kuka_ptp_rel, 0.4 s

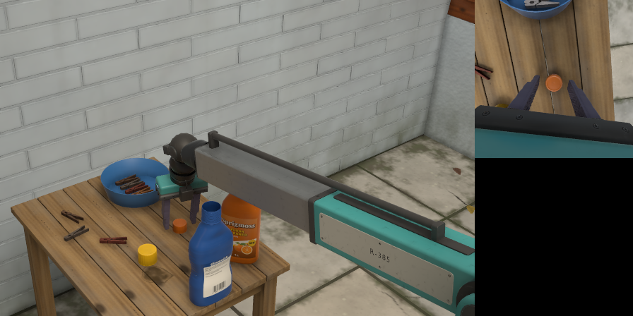R joints -1 80 370 -4 -69 -162, 979 -8 750, 20 -6 -98, -29 -96 0, 65. Torso joints 646. Camera -307 836 1887, 66 -54 -52, -62 -79 3

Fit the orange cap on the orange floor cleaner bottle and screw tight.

PTP_REL {A1 0.04, A2 -0.66, A3 1.0, A4 -0.01, A5 0.70, A6 0.02}
GRIP(24.6)
